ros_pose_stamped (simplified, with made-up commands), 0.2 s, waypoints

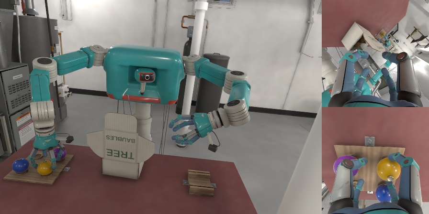R 567 -290 49, -2 -1 -100, 73 -68 0, 63, tips 0 -32 124, 45 0 123, 0 44 124, -50 0 124. L 578 182 232, -6 -87 -49, 100 -7 0, 46, tips 0 29 123, 29 0 123, 0 -30 123, -30 0 123. Base. Camera 1201 130 564, -93 -1 -36, -5 99 9
right_pose: {position: {x: 0.5668, y: -0.2904, z: 0.0487}, orientation: {x: 0.917, y: 0.398, z: -0.010, w: 0.002}}
right_gripper: {position: 0.0631}
right_thumb: {thumb_x: 0.0000, thumb_y: -0.0321, thumb_z: 0.1235}
right_index: {index_x: 0.0454, index_y: 0.0000, index_z: 0.1231}
right_middle: {middle_x: 0.0000, middle_y: 0.0444, middle_z: 0.1238}
right_ring: {ring_x: -0.0504, ring_y: 0.0000, ring_z: 0.1237}
left_pose: {position: {x: 0.5785, y: 0.1823, z: 0.2322}, orientation: {x: 0.632, y: 0.587, z: -0.370, w: 0.345}}
left_gripper: {position: 0.0457}
left_thumb: {thumb_x: 0.0000, thumb_y: 0.0294, thumb_z: 0.1230}
left_index: {index_x: 0.0294, index_y: 0.0000, index_z: 0.1231}
left_middle: {middle_x: 0.0000, middle_y: -0.0297, middle_z: 0.1231}
left_ring: {ring_x: -0.0298, ring_y: 0.0000, ring_z: 0.1228}
base: {forward: 0.0000, left: 0.0000, turn_left: 0.000}

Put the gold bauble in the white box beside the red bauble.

right_pose: {position: {x: 0.5663, y: -0.2905, z: 0.0591}, orientation: {x: 0.918, y: 0.398, z: -0.010, w: 0.002}}
right_gripper: {position: 0.0594}
right_thumb: {thumb_x: 0.0000, thumb_y: -0.0320, thumb_z: 0.1235}
right_index: {index_x: 0.0423, index_y: 0.0000, index_z: 0.1230}
right_middle: {middle_x: 0.0000, middle_y: 0.0412, middle_z: 0.1238}
right_ring: {ring_x: -0.0508, ring_y: 0.0000, ring_z: 0.1237}
left_pose: {position: {x: 0.5786, y: 0.1822, z: 0.2322}, orientation: {x: 0.632, y: 0.587, z: -0.370, w: 0.345}}
left_gripper: {position: 0.0458}
left_thumb: {thumb_x: 0.0000, thumb_y: 0.0295, thumb_z: 0.1230}
left_index: {index_x: 0.0297, index_y: 0.0000, index_z: 0.1232}
left_middle: {middle_x: 0.0000, middle_y: -0.0303, middle_z: 0.1229}
left_ring: {ring_x: -0.0301, ring_y: 0.0000, ring_z: 0.1229}
base: {forward: 0.0001, left: 0.0000, turn_left: 0.000}
